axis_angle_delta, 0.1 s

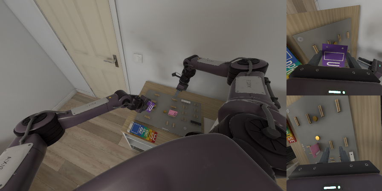R 455 -503 137, -6 23 -97, 53 -81 -22, 32. L 461 -226 153, 24 -54 -81, 32 -74 59, 78. Base. Head -26 52. Camera 125 -37 753, 56 -27 -79, -44 -90 0

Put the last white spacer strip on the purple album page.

right position: -1.5 -5.2 -3.6; rotation: -0.72 -0.25 0.65 10.1
left position: -3.2 3.2 -1.9; rotation: 0.74 0.50 0.45 12.3; gripper: 6.8
base: 0.0 0.0 0.0
